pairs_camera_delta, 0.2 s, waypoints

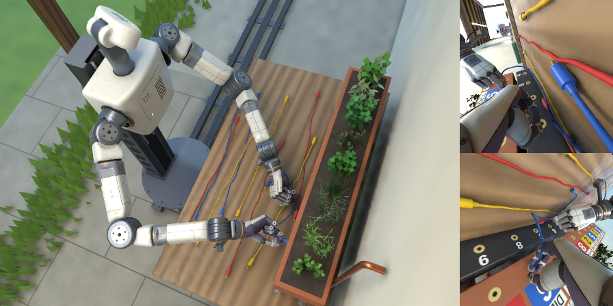R 170 304 1259, 87 46 -15, 39 -48 79, 8, tips 15 32 124, 25 59 125, 6 51 121, -10 41 64, -21 39 58. L 246 186 1419, 81 56 16, 49 -81 32, 0, tips 17 -39 106, 19 -51 108, 7 -43 68, -10 -41 61, -22 -40 55. Base. Camera 1422, -10 -42 -90

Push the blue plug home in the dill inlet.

R: position x=+4 y=-2 z=+4 rotation rx=+0.2 ry=-0.2 rz=-0.2 grip=+23 thumb thumb_x=-1 thumb_y=-6 thumb_z=+0 index index_x=-1 index_y=+12 index_z=+1 middle middle_x=+1 middle_y=+23 middle_z=+4 ring ring_x=+0 ring_y=+0 ring_z=+1 little little_x=+0 little_y=+0 little_z=+1 | L: position x=+2 y=+0 z=+1 rotation rx=+0.0 ry=-0.1 rz=+0.0 thumb thumb_x=+1 thumb_y=-2 thumb_z=-1 index index_x=+0 index_y=+1 index_z=-2 middle middle_x=+0 middle_y=+0 middle_z=+1 ring ring_x=+0 ring_y=+1 ring_z=+1 little little_x=+0 little_y=+0 little_z=+0 | base forward=+0 left=+0 turn_left=+0.0
